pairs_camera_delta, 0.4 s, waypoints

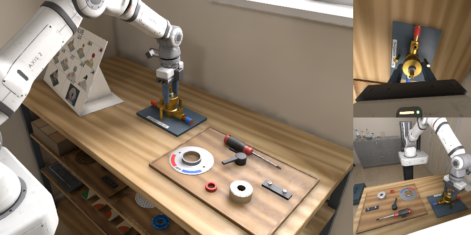R -21 -77 1181, 1 86 52, 49 -45 74, 49. Base. Camera 639, -1 -85 -52

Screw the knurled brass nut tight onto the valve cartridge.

position x=+0 y=+1 z=-1 rotation rx=+1.5 ry=+46.8 rz=+28.3 grip=-10 | base forward=+0 left=+0 turn_left=+0.0
